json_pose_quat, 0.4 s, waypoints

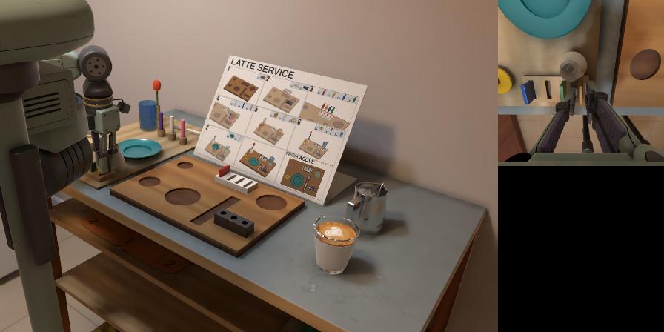R 465 176 48, 0 0 -100, 0 -100 0, 16. Base. Camera -167 -689 546, 74 51 -43, 59 -81 6
{"arm": {"position": [0.465, 0.176, 0.048], "rotation": [0.001, 1.000, 0.001, -0.002], "gripper": 0.016}, "base": [0.000, 0.000, 0.000]}

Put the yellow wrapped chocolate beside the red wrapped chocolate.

{"arm": {"position": [0.465, 0.176, 0.044]}}
